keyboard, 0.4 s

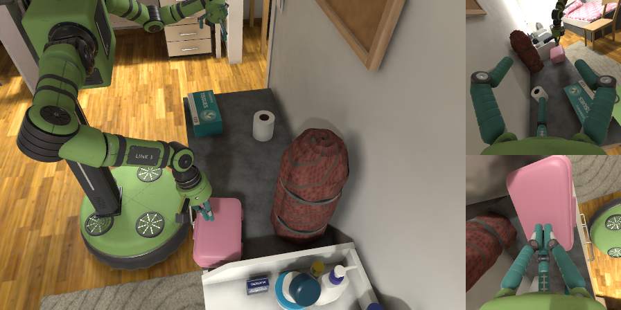R -68 813 476, 29 94 -16, -92 23 -31, 4. L -55 588 1120, 7 7 -100, -100 -5 -7, 102. Camera 895, 0 76 66, 100 0 0

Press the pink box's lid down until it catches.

R> a8 f31 w1 z3
